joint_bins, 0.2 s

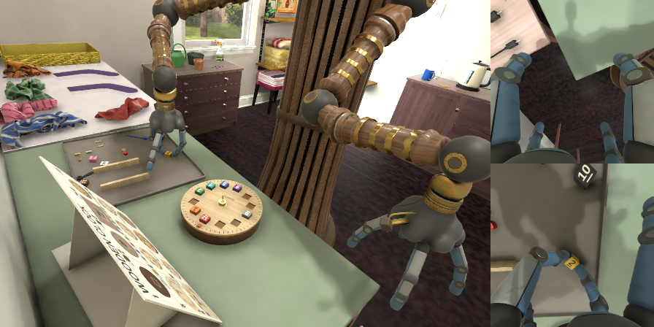R joints 77 72 -122 113 59 -70 -61, 498 -389 26, 0 0 -100, -30 95 0, 24, tips 0 -21 179, 146 0 157, 0 22 180, -146 0 158. L joints -30 45 78 98 -45 -104 33, 629 438 107, 0 0 -100, 0 -100 0, 195, tips 0 110 179, 110 0 179, 0 -110 179, -110 0 179. Torso joints 431. Base. Camera 1187 284 603, -76 -37 -54, -50 86 10

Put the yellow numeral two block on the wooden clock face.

128 128 128 128 128 128 128 7 128 131 128 128 128 128 128 124 127 128 128 128 128 128 128 128 128 128 128 255 128 128 128 128 128 128 128 128 128 128 128 128 128 128 128 128
